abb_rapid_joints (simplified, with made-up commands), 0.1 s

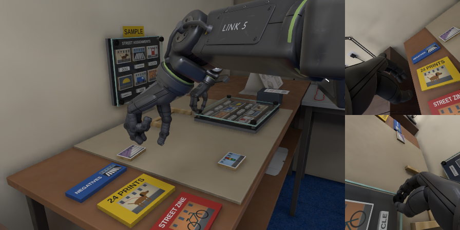R joints 97 70 -125 97 112 -29 -37, 497 -326 60, -1 -2 -100, 69 72 -3, 13, tips 12 28 103, 20 54 106, 5 53 105, -9 36 47, -18 36 43. L joints 102 81 -104 129 60 -64 56, 462 301 200, 0 0 -100, -100 0 0, 25, tips 12 -20 104, 20 -58 106, 5 -59 105, -8 -34 55, -18 -33 50. Torso joints 723. Base. Camera 289 700 394, 29 -90 -32, -95 -30 -2
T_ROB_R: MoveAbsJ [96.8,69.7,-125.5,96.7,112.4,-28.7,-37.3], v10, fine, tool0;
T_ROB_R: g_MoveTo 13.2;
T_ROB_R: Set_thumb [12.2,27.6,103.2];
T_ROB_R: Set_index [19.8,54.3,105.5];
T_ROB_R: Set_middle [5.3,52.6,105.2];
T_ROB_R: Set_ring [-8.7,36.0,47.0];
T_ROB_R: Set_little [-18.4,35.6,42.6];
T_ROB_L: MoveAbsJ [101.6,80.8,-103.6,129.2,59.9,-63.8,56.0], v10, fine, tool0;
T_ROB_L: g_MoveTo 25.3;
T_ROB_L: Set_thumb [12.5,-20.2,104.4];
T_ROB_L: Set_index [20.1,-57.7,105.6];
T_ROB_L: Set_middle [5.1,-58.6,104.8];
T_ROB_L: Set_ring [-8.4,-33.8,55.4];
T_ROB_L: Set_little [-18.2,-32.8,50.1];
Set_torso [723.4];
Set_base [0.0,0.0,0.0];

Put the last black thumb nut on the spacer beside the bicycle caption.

T_ROB_R: MoveAbsJ [95.3,73.0,-123.6,105.6,72.0,-26.1,16.8], v400, fine, tool0;
T_ROB_R: g_MoveTo 0.0;
T_ROB_R: Set_thumb [15.2,39.7,99.2];
T_ROB_R: Set_index [17.9,42.1,101.8];
T_ROB_R: Set_middle [5.2,44.7,102.2];
T_ROB_R: Set_ring [-8.8,36.2,46.9];
T_ROB_R: Set_little [-18.0,35.6,42.5];
T_ROB_L: MoveAbsJ [100.1,80.9,-101.7,129.3,59.9,-64.2,55.9], v80, fine, tool0;
T_ROB_L: g_MoveTo 25.1;
T_ROB_L: Set_thumb [12.4,-20.4,104.4];
T_ROB_L: Set_middle [5.1,-58.6,105.4];
T_ROB_L: Set_little [-18.1,-32.9,49.6];
